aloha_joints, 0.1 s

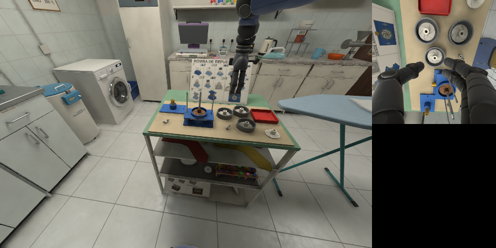R joints 135 25 -127 93 -74 39 -28, 809 -182 185, 0 -1 -100, -100 4 0, 44, tips 0 -35 177, 15 32 178, -15 32 178. Torso joints 458. Base. Camera 142 4 465, 77 9 -63, 11 -99 0
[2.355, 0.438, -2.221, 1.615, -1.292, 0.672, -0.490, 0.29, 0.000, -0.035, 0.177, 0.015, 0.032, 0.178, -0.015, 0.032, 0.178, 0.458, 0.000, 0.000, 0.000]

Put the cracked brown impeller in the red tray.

[2.386, 0.385, -2.199, 1.629, -1.277, 0.719, -0.421, 0.22, 0.000, -0.030, 0.177, 0.015, 0.026, 0.178, -0.015, 0.026, 0.178, 0.458, 0.000, 0.000, 0.000]
